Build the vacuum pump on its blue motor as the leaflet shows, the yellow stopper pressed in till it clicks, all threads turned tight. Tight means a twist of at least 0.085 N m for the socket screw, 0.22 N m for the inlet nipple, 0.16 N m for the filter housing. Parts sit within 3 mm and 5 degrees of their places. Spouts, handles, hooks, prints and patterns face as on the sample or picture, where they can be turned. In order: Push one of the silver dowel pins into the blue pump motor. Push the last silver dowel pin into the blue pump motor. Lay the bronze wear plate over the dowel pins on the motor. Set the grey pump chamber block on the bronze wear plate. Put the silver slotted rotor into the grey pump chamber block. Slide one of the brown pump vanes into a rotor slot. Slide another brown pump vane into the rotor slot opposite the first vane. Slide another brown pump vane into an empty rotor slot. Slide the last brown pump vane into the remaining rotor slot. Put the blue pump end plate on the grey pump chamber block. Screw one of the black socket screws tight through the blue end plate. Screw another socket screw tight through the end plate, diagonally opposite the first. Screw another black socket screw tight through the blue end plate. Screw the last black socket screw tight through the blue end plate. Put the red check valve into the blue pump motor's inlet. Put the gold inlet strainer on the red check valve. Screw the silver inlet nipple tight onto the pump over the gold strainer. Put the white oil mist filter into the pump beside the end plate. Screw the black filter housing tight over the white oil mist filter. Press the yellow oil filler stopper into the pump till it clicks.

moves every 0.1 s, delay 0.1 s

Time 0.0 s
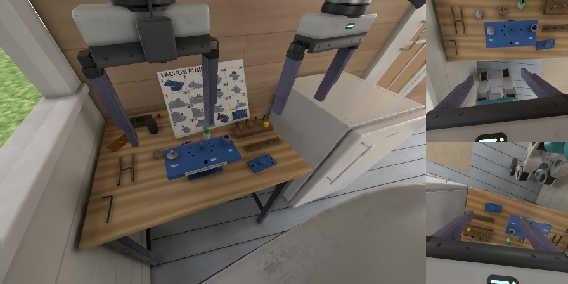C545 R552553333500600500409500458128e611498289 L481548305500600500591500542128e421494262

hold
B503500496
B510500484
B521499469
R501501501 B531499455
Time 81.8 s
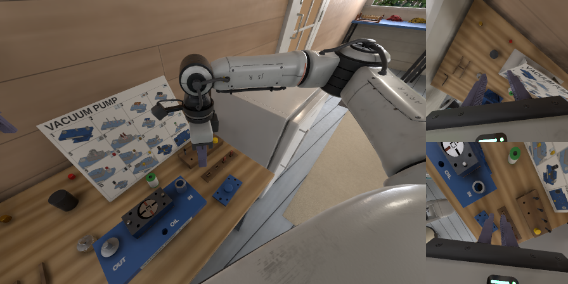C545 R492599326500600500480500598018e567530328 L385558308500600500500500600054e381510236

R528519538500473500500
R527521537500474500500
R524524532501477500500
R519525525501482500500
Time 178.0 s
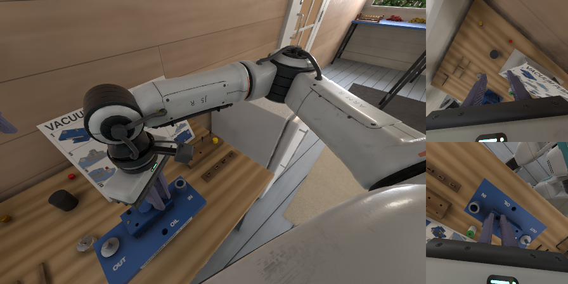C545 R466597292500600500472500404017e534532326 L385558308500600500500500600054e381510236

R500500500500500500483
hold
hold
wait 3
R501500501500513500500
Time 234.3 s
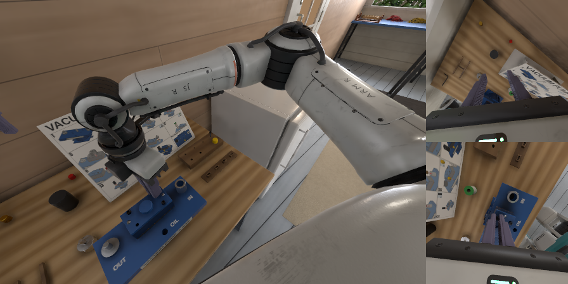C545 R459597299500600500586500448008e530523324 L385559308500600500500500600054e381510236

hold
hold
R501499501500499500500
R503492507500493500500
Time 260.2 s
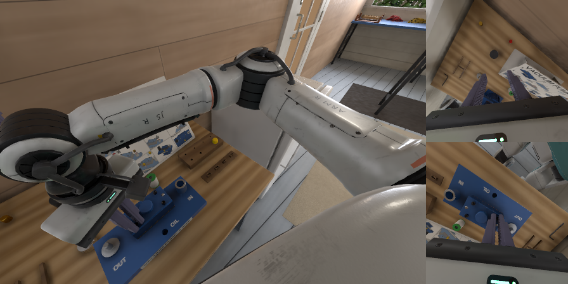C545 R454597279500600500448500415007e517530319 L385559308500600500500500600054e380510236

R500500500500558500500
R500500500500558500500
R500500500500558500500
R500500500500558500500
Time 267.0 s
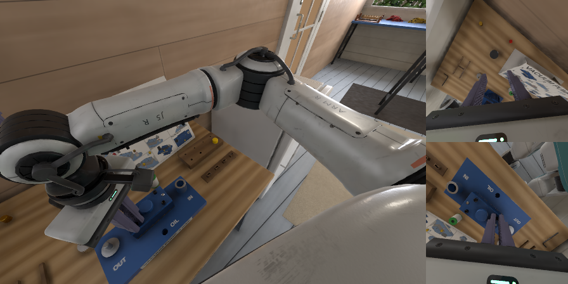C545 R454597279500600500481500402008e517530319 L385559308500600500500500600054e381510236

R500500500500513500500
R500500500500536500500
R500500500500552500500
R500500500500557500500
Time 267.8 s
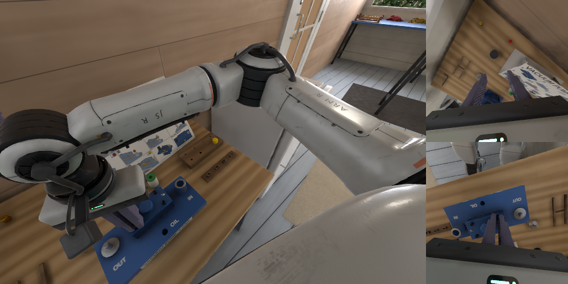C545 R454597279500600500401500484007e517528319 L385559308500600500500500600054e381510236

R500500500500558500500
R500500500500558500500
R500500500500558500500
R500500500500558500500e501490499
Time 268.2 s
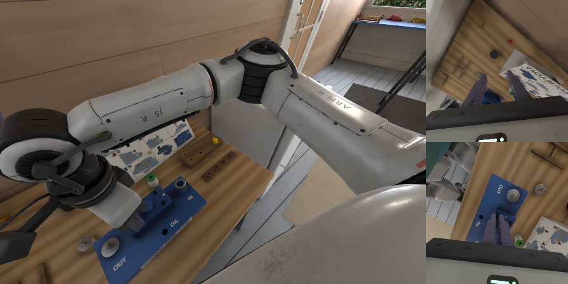C545 R454597279500600500424501565007e518527319 L385559308500600500500500600054e381510236

R500500500500558500500
R500500500500558500500
R499500500500558500500
R499500500500558500500
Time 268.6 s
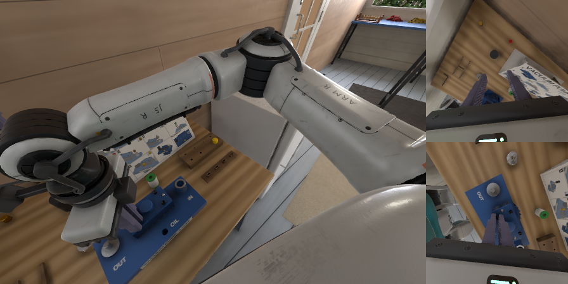C545 R454597279500600499489501599007e518523319 L385559308500600500500500600054e381510236

R500500500501558500500
R500500500501558500500
R500500500500558500500
R500500500500558500500
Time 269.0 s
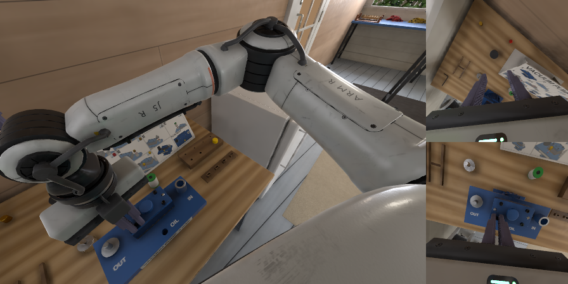C545 R454597279500600500577500564007e518520318 L385559308500600500500500600054e381510236

R500500500500558500500
R500500500500558500500
R500500500500558500500
R500500500500558500500
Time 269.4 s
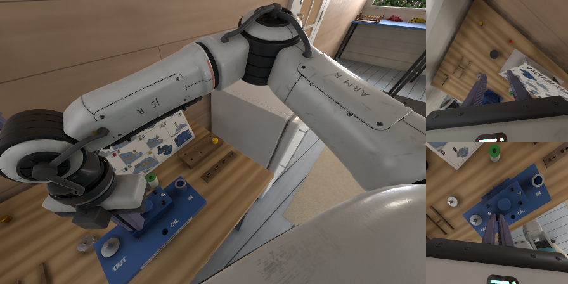C545 R454597279500600500599500483007e518516317 L385559308500600500500500600054e381510236

R500500500500546500500
R500500500500522500500
hold
R500500500500501500500
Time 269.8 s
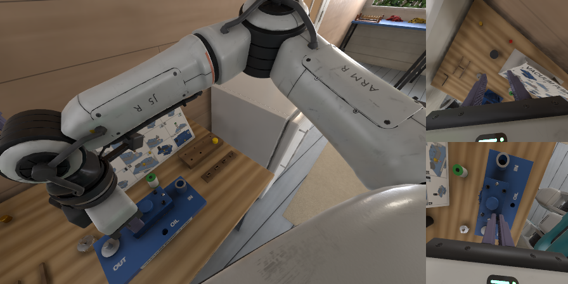C545 R454597279500600500577500436007e518514316 L385559308500600500500500600054e381510236

hold
hold
R500500500500499500510
hold
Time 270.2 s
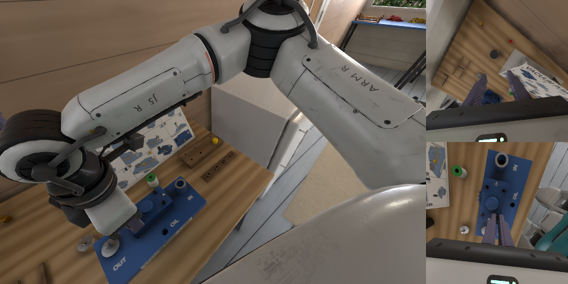C545 R454597279500600500577500436007e518514316 L385559308500600500500500600054e381510236

hold
hold
R500500500500487500500
R500500500500464500500
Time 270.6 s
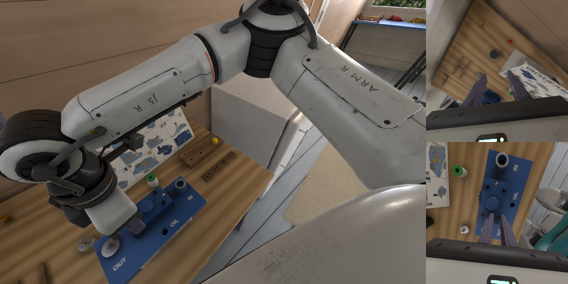C545 R454597279500600500578500438017e518514316 L385559308500600500500500600054e381510236

R500500501500448500500
R500500501500443500500
R500500500500442500500
R500500500500442500500
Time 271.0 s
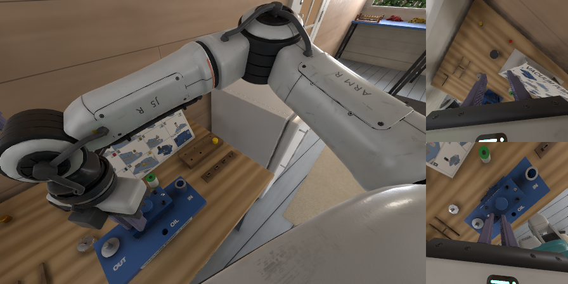C545 R454597279500600500600500509017e518518317 L385559308500600500500500600054e381510236

R500500500500442500500
R500500500500441501500
R500501500500441500500
R500500500500442500500
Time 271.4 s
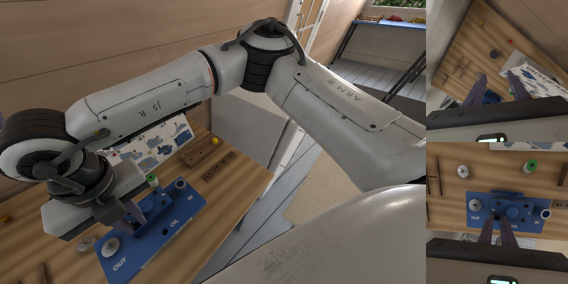C545 R454597279500600500557500582017e518522318 L385559308500600500500500600054e381510236

R499500499500442500500
R500500500500442500500
R500500500500442500500
R500500500500442500500
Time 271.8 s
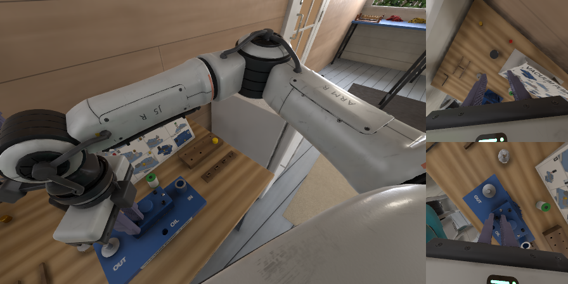C545 R454597279500600500474500596017e518525319 L385559308500600500500500600054e381510236

R500500500500442500500
R500500500500442500500
R500500500500442500500
R500500500500441500500
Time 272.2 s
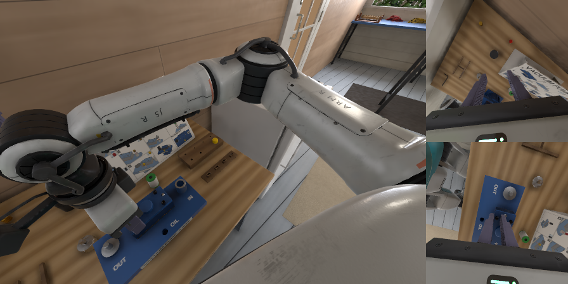C545 R454597279500600500414500552017e517527319 L385559308500600500500500600054e381510236

R500500500500441500500
R500500500500442500500
R500500500500442500500
R500500500500442500500
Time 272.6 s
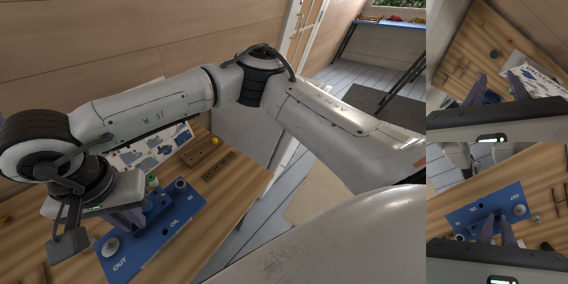C545 R454597279500600500410500457017e517530319 L385559308500600500500500600054e381510236

R500500500500442500500
R500500500500442500500
R500500500500455500500
R500501500500478500500
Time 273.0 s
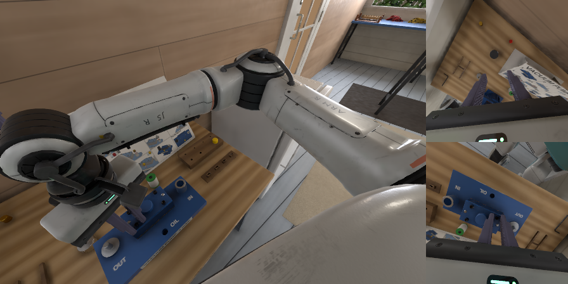C545 R454597279500600500472500404017e517532320 L385559308500600500500500600054e381510236

hold
hold
R500500500501500500500
hold
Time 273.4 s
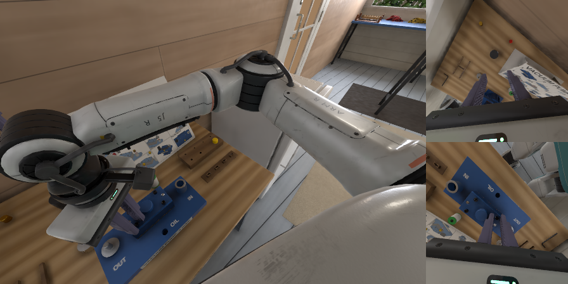C545 R454598279500600500483500402017e517532320 L385559308500600500500500600054e381510236

hold
R501500500500500500483
hold
hold
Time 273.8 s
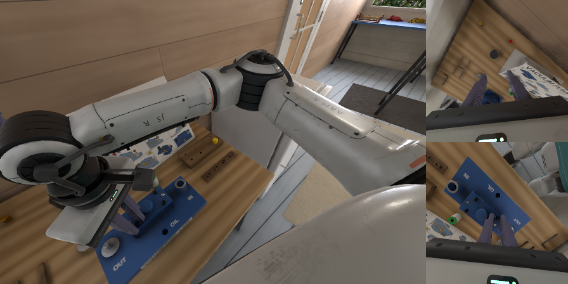C545 R454598279500600501483501401017e517531320 L385559308500600500500500600054e381510236

hold
hold
hold
R500500500500513500500
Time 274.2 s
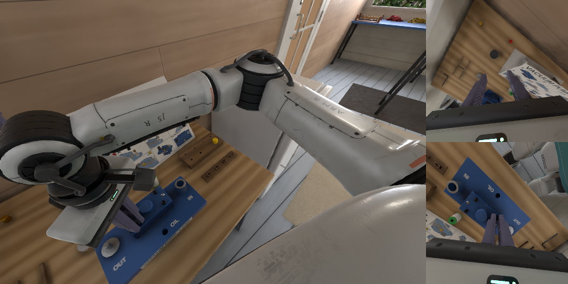C545 R454598279500600500483500401007e517531320 L385559308500600500500500600054e381510236

R500500500500535500500e499495499
R500500500499550500500
R500500500499555500500
R500500501500556500500
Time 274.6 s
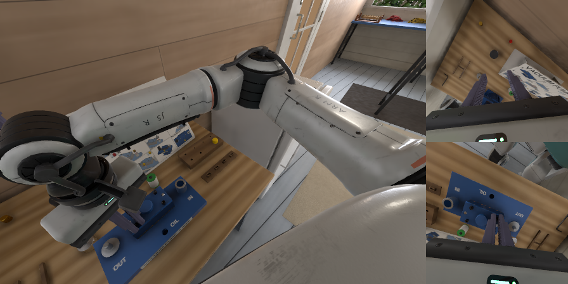C545 R454598279500600500434500425007e518530320 L385559308500600500500500600054e381510236

R500500501500556500500
R500500501500556500500
R500500501500556500500
R500500501500556500500
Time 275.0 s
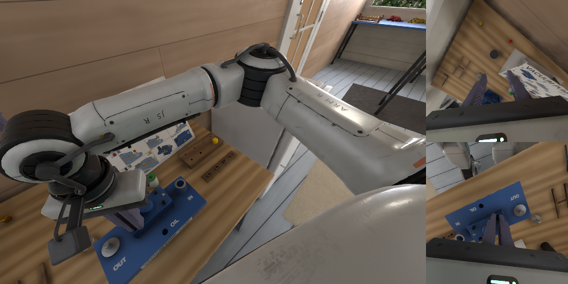C545 R454598279500600500401500488007e518529320 L385559308500600500500500600054e381510236

R500500501500556500500
R500500501500556500500
R500500501500556500500e499491498
R500500500500556499500
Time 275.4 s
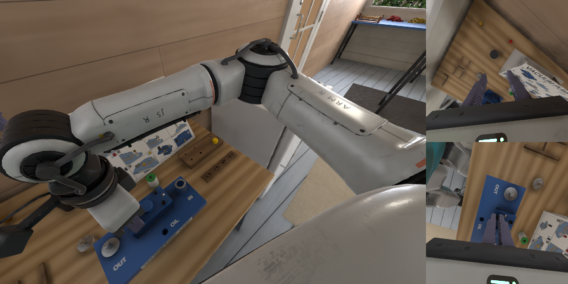C545 R454598279500600500432500573007e518526319 L385559308500600500500500600054e381510236

R500500500500556499500
R500500500500556500500
R500500500501556500500
R500500500501556500500
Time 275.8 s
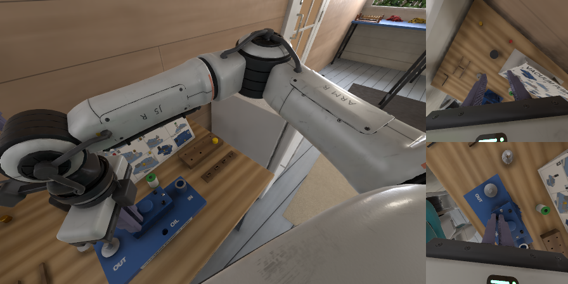C545 R454598279500600499509501600007e518523319 L385559308500600500500500600054e381510236

R500500500500556500500
R500500500500556500500
R500500500500556500500
R500500500500550500500
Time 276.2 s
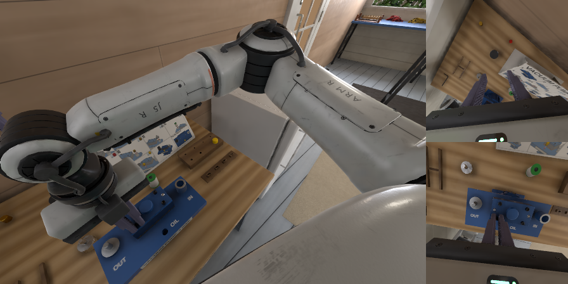C545 R454598279500600500580500560007e518520318 L385559308500600500500500600054e381510236

R500500500500541500500
R500500500500530500500
R500500500500521500500
R500500500500513500500
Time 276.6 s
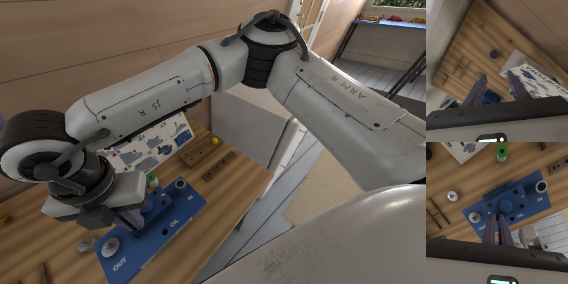C545 R454598279500600500600500510008e518518317 L385559308500600500500500600054e381510236

R500500500500506500500
R500500500500502500500
hold
hold
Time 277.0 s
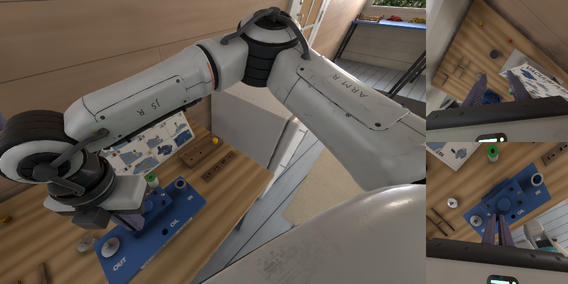C545 R454598279500600500600500502008e518518317 L385559308500600500500500600054e381510236

R500500500500500500510
R500500500500500500509
hold
hold
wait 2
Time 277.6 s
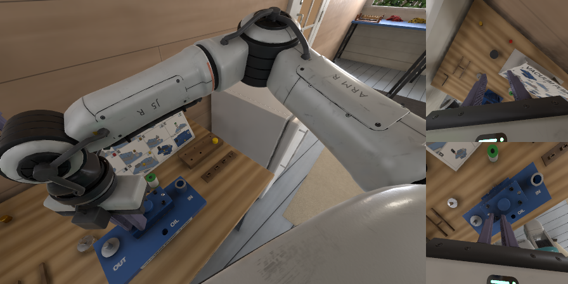C545 R454598279500600500600500502017e518518317 L385559308500600500500500600054e381510236

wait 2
R502490503 L494505506500490497481
R505480509 L488511513501479494500
R511478521 L483521519502470492500
R517483533 L480529522503465491500
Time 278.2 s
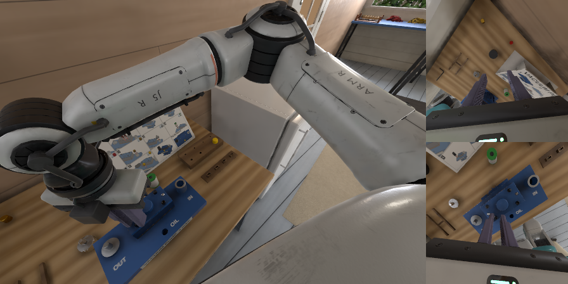C545 R456592282500600500600500502017e522515319 L381562312506600502479500598052e381513239

R522489541 L478536524504463492500
R524495545 L478541524506464493500
R526500547 L479544523507467494500
R526503547 L480545521507469495500
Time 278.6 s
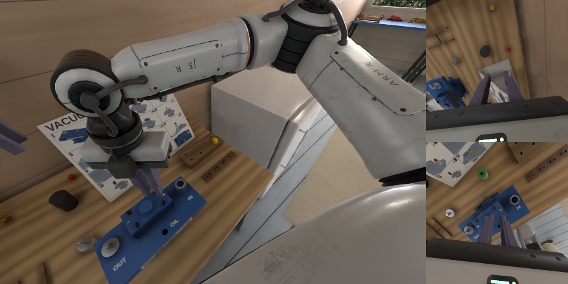C545 R465588300500600500600500502017e539516325 L372578322515598514431500573035e379523240

R526505546 L482546519507473496500
R525506546 L484547516506477497500
R525507547 L486549513505481498500
R525508547 L489550510504485499500e499521499
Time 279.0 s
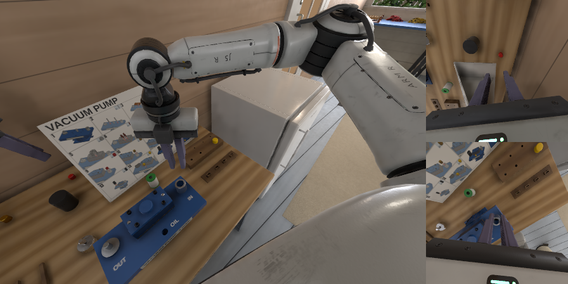C545 R477590320500600500600500502017e553520327 L365599330513595527409501541035e377533240

R526510546 L493546507503490500500e500517501
R525510546e521505500 L496540505503494500500
R525511545 L498530502
R524511544 L499520501501499500500
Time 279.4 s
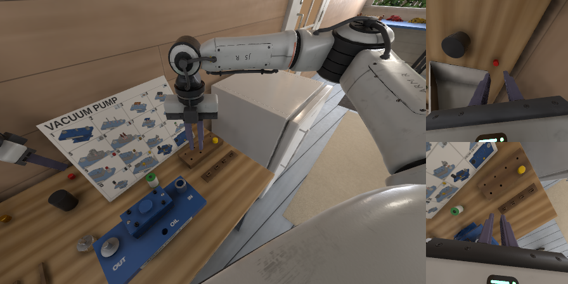C545 R487594338500600499600500502017e561522328 L362616333510594532404500529035e378539240

R523513541 L500510501
R519512536
R514510526
R509507517 L500500499
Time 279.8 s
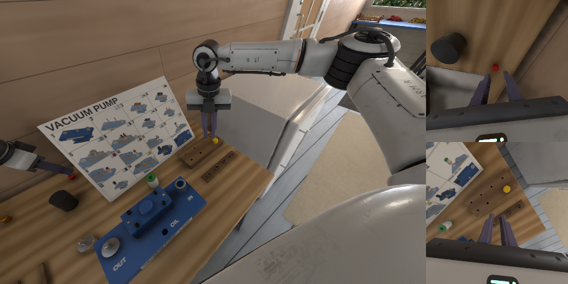C545 R497600357500600499600500502017e566527328 L362622333510594533404500528035e378542241

R504504508
R501501503
hold
hold
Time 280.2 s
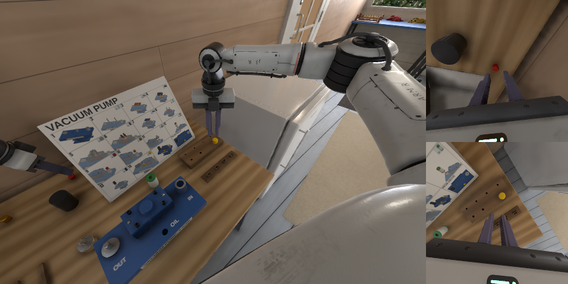C545 R499601360500600500600500502017e566527328 L362622333510594533404500528035e378542241

L501509501
L502517502
L502519502
L500515501
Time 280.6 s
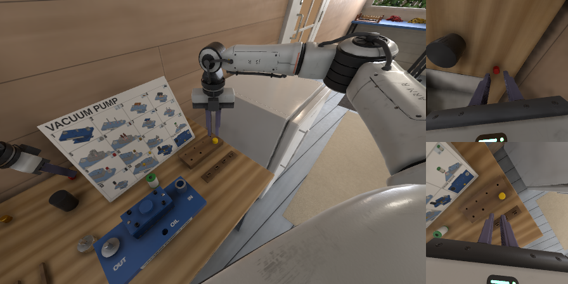C545 R499601360500600500600500502017e566527328 L362627333510594533404500528035e380545242

L500508500
hold
hold
hold
L500500500500500500465
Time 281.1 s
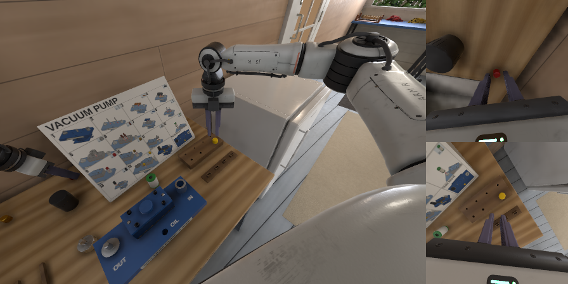C545 R499601360500600500600500502017e566527328 L363630333510594533404500528035e380546243

hold
hold
hold
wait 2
L500494500
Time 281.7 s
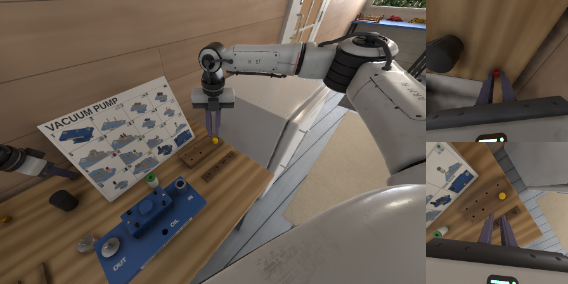C545 R499601360500600500600500502017e566527328 L363630333510594533404500528017e380546243

L500485500
L499477500
L500472500
L500469500
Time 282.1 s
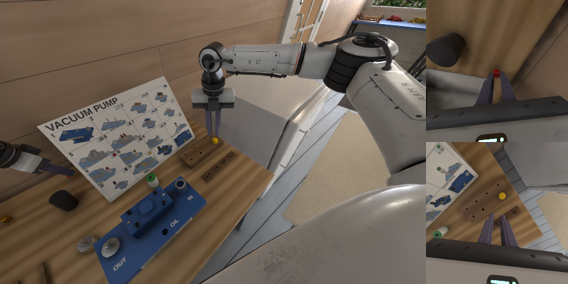C545 R499601360500600500600500502017e566527328 L362624333510594533404500528017e379543242

L500467500
L499464500
L500461500
L500458500
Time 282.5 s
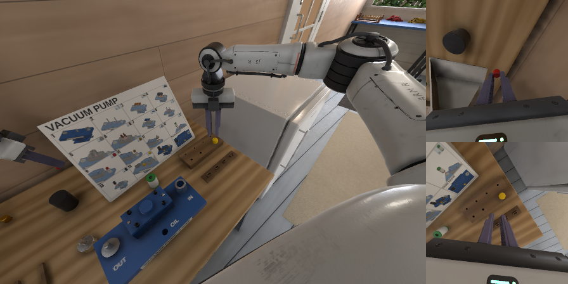C545 R499601360500600500600500502017e566527328 L362607333510594533404500528017e377534239

L501455500
L501452500
L500449500
L500447500
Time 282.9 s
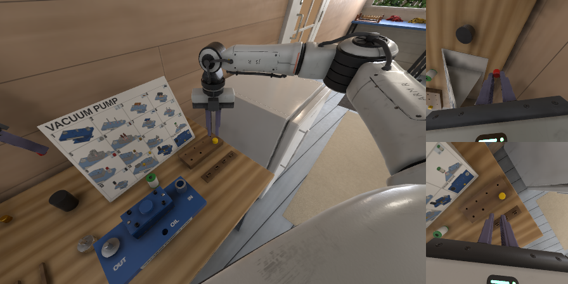C545 R499601360500600500600500502017e566527328 L362587333510594533404500528017e378525239

L500446501
L503448500
L509450498
L522462496
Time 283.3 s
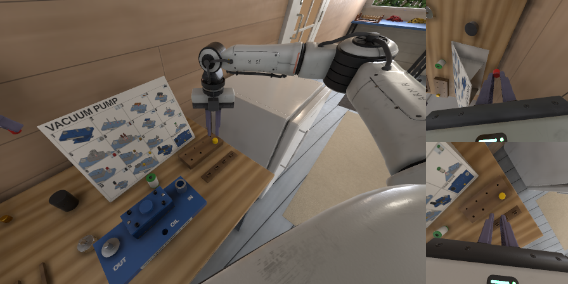C545 R499601360500600500600500502017e566527328 L363567333510594533404500528017e381518242

L538480492
L549497489e490491476
L552506489
L553512489499500499500
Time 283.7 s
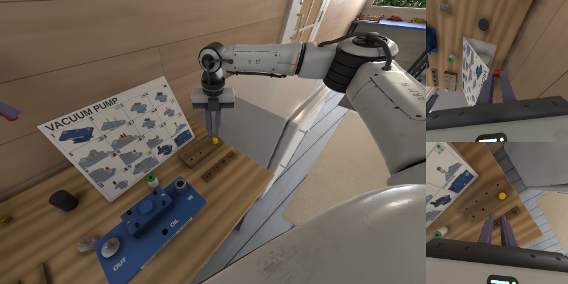C545 R499601360500600500600500502017e566527328 L378556330509594533404499528017e380512235

L552515489
L551516489
L551517489
L550518490
